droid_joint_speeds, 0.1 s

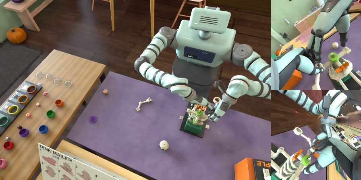R joints 106 34 -55 78 130 -77 -4, 540 101 246, 0 19 -98, -2 98 19, 73, tips 12 -3 105, 18 83 106, 4 82 105. L joints 88 72 -43 118 106 -99 102, 542 158 222, -4 -26 -96, -100 0 5, 14, tips 13 -25 106, 19 -52 104, 3 -52 105. Torso joints 128. Base. Camera 1065 35 1098, -49 -28 -82, -40 91 -7

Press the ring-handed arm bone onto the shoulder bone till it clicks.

[-0.11, -0.06, -0.04, 0.03, -0.14, 0.11, -0.04, 0.09, 0.000, 0.000, 0.000, 0.000, 0.000, 0.000, 0.000, 0.000, 0.000, -0.05, 0.00, -0.01, 0.03, -0.06, 0.04, 0.00, 1.00, 0.000, 0.000, 0.000, 0.000, 0.000, 0.000, 0.000, 0.000, 0.000, 0.000, 0.000, 0.000, 0.00]
